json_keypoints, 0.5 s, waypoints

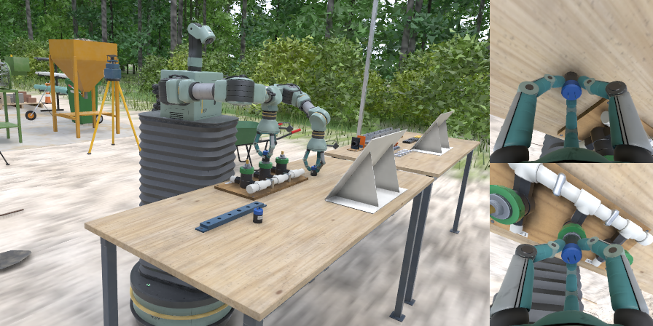R 413 -49 134, 0 0 -100, -30 -95 0, 23, tips 0 -19 145, 18 9 146, -17 10 146. L 570 214 35, 0 0 -100, 80 -60 0, 25, tips 0 20 146, 18 -10 146, -19 -11 146. Base. Camera 922 -1572 484, -36 90 -24, 92 38 6
{"right": {"points": [412.5, -49.6, 253.9, 419.1, -28.5, 134.0, 406.0, -69.8, 133.9], "thumb": [0.0, -19.3, 145.3], "index": [17.5, 8.9, 145.5], "middle": [-17.0, 10.5, 145.7]}, "left": {"points": [570.2, 214.5, 154.9, 587.9, 200.4, 34.9, 551.8, 227.6, 34.9], "thumb": [0.0, 20.2, 146.1], "index": [17.6, -9.7, 145.7], "middle": [-18.9, -10.6, 145.8]}, "base": [0.0, 0.0, 0.000]}

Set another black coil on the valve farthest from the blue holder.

{"right": {"points": [411.8, -48.9, 252.1, 426.2, -48.4, 132.2, 397.9, -49.3, 132.1], "thumb": [0.0, 4.5, 131.4], "index": [-14.3, -6.8, 122.6], "middle": [12.8, -8.4, 122.7]}, "left": {"points": [569.7, 214.5, 155.3, 581.3, 205.1, 35.3, 557.5, 223.0, 35.3], "thumb": [-1.0, 9.2, 141.1], "index": [8.6, -3.7, 141.7], "middle": [-6.8, -1.7, 139.8]}, "base": [-0.1, 0.1, 0.000]}
